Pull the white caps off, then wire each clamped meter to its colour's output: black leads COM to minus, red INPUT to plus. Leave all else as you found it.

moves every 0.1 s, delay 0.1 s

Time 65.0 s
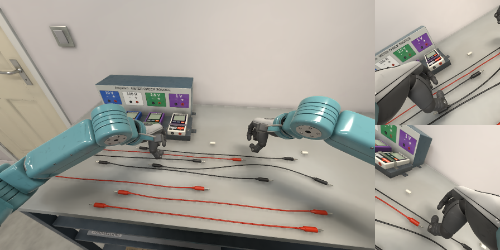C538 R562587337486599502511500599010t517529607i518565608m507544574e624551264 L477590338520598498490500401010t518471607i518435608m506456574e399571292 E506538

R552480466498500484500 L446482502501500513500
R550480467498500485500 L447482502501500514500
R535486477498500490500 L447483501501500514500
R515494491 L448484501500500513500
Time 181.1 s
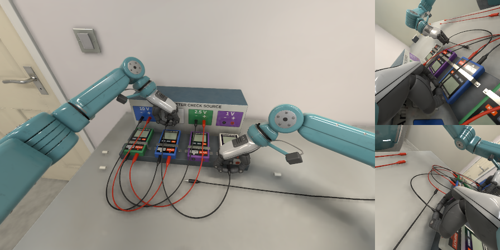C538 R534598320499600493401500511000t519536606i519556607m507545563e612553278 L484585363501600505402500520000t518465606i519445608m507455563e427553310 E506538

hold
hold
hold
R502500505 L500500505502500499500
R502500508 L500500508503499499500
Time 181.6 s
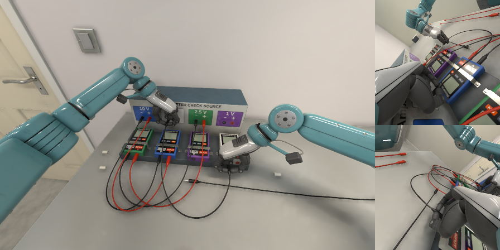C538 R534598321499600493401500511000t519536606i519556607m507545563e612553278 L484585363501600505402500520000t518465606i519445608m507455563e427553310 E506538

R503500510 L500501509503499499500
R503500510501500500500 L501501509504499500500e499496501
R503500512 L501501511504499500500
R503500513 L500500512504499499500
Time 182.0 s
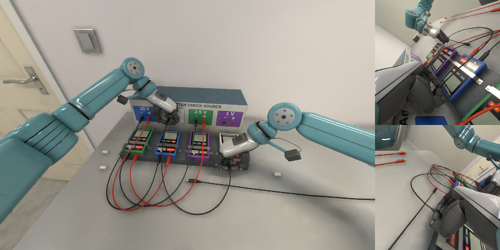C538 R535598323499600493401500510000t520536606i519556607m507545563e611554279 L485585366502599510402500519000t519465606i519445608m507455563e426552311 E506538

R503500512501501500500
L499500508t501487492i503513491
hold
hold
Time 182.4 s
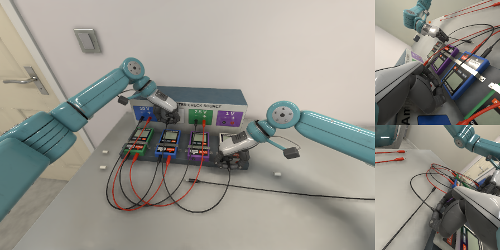C538 R535598324499600494400500510000t520536606i519556607m507545563e611554280 L485584367503599513402500519000t520465606i519445608m507455563e426552311 E506538

R503500506 L498501504
R503500504 L498501502
R502500502e502495499 L498501500
R502501500t499509496i502489492 L498501498t498490495i502510494
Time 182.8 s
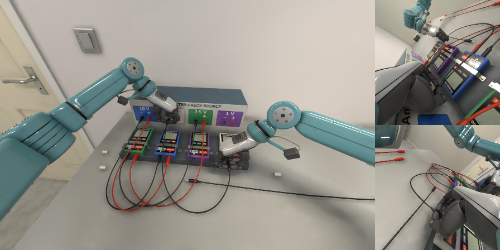C538 R535598324499600494401500510000t520537606i519556607m507545563e611553279 L485584367503599513402500519000t521464605i519445608m507455563e425552310 E506538

Rt500503499i501496498 Lt500497499i501504498
Rt500499500i501500500 L499500500t501501500i500499500
R502500502t501498500i501501500 Lt502502500
Rt501498500i500501500 Lt501503501i500499500
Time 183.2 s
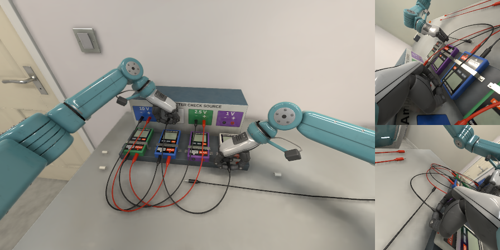C538 R535598323499600495401500511001t520536606i520558608m507545563e612552278 L484584366503599513402500519001t520465606i519443608m507455563e424553309 E506538

Rt500497500i499502499 Lt501503501i500498499
R501499499t500495501i499505499m500499502 L499499499t499505500i499494499m500500502
R502489493500502499500t499496501i499506500m500499505 L497489493500498500500t498503500i499493499m500501506
R504479488500505499500t498499500i499504500m500500506 L495479485500495500500t498500500i499496500m500501507
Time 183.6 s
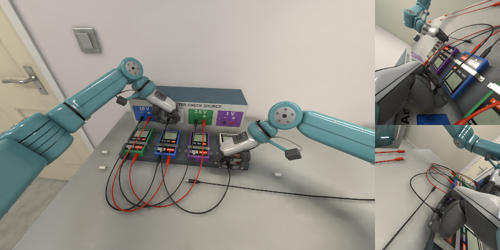C538 R535597323499600494401500511006t520532607i519561607m507544564e613551277 L484584366503599513402500518007t521469606i518439607m507456564e423552309 E506538

R511477488500511499500t498499499i499502500m500500506 L489479482500488500500t498500500i500497500m500501507
R519481493501518499500t498499499m500500506 L482487483499481499500i500499500m500500505
R527486499502525498500 L476495484499474499500t499501500m499500504
R532490503502529498500m499499503 L473499484499470499500
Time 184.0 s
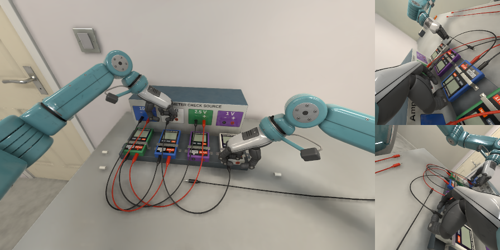C538 R543588319501600496407502536009t518530606i518564607m507544572e621546269 L477577358499599513400500492009t518470606i518435607m507457573e408553303 E506538

R535491504502531498500 L471500484499468499500
R535491504502532498500m500500501 L471500485499467499500m500500501e464496475
R535491504502532497500m500500501 L471500485499467499500
R535492503502532497500 L471500485498467499500
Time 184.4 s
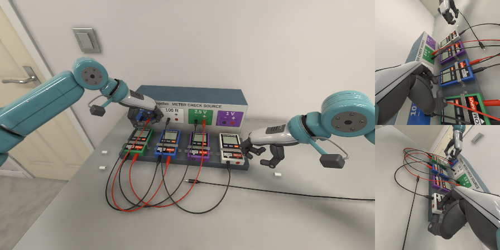C538 R558584321503600499432503574009t518530606i518565607m506543574e628543258 L464577352495599511415502447010t518470606i518435607m506457574e392553293 E506538

R535492504502532497500 L471501485498467499500
R535491504502532498500e507491484 L471500486499467499500
R535491504502532498500e505492488 L471500486499467500500
R535491504502532497500 L471500485499467500500
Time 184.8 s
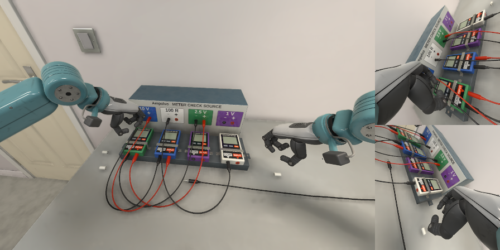C538 R571581322505600500468502595009t518530606i518565607m506543574e631540251 L453577346492599507445502417010t518470606i518435607m506457574e384551285 E506538

R535492505501532497500 L471501486499467499500
R532492504502529497500 L473500487499469499500
R520495502501519498500 L483500491499481500500
R507498501 L494500497499493500500
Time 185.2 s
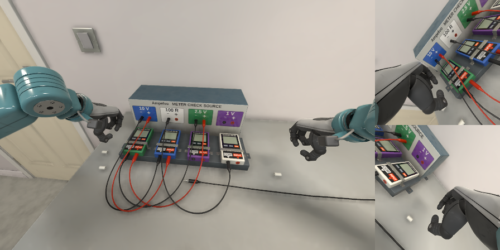C538 R585577324509600499510500599009t518530606i518565607m506543574e632539250 L441577340491600502486501401010t518470606i518435607m506457574e380550280 E506538

R501500501
hold
hold
hold
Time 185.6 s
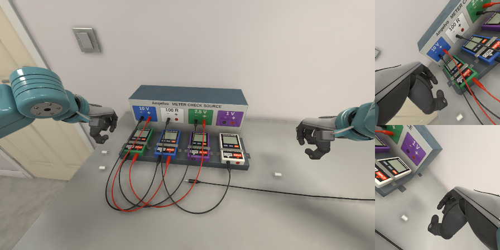C538 R586577324509600499513500599009t518530606i518565607m506543574e632539250 L441577340491600501489500401010t518470606i518435607m506457574e380550281 E506538

hold
R500501499
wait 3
B498498500
B493493500
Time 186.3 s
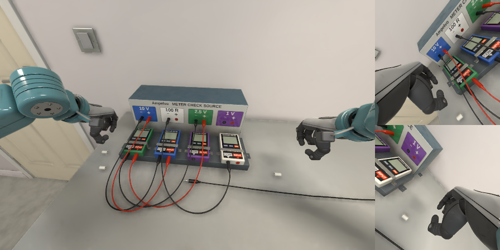C538 R586577323509600498513500599009t518530606i518565607m506543574e632539249 L441577340491600501489500401010t518470606i518435607m506457574e381550280 E506538

B486486500
B478478500
B471471500
B465465500
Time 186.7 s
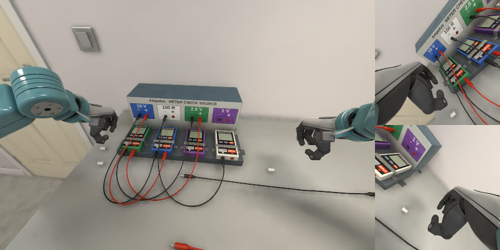C538 R586577323509600498513501599009t518530606i518565607m506543574e634539248 L441577340491600501489500401010t518470606i518435607m506457574e382550278 E506538

B461461500
B457457500
B454455500
B453453500
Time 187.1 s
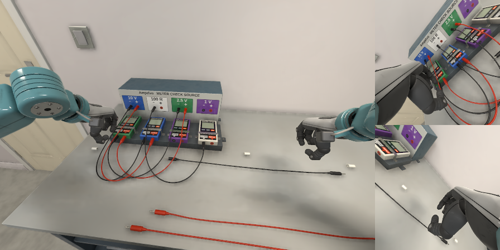C538 R586577323509600498513500599009t518530606i518565607m506543574e634539247 L441577340491600501489500401010t518470606i518435607m506457574e383550278 E506538

B453453500
B455455500
L500500500 B457457500
B461461501
